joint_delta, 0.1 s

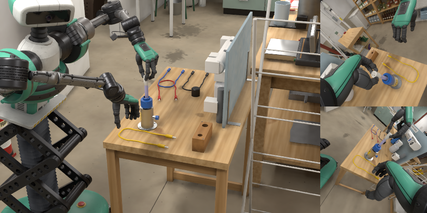R joints -40 134 47 117 135 -37 -43, 437 -70 918, 0 -1 -100, 12 99 -1, 59, tips 15 10 124, 21 84 125, 4 84 125, -12 85 122, -27 84 111. L joints 132 75 -105 133 -93 64 -148, 436 171 996, 0 0 -100, -87 49 0, 14, tips 14 -33 124, 24 -60 125, 5 -62 124, -10 -43 56, -22 -42 51. Torso joints 192. Base. Camera 1074 -1441 1760, -30 83 -46, 94 33 -2

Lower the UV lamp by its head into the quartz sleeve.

R500500500500500500500499t500500500i500500500m500500500r500500500l499504499 L455512476519433462517486t502480493i498511496m501512495r500500500l501500501 B500500500
